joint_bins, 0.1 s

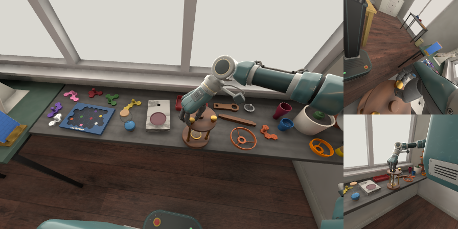R joints 91 34 -102 93 127 -65 -77, 464 -7 197, 1 0 -100, -56 83 0, 18, tips 16 29 124, 25 62 126, 6 62 125, -10 43 56, -22 42 51. Torso joints 716. Base. Camera 124 11 670, 59 11 -80, 18 -98 0

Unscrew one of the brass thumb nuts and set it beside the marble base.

126 117 131 117 126 105 102 9 128 128 128 128 128 128 128 128 128 128 128 128 128 128 128 128 128 128 128
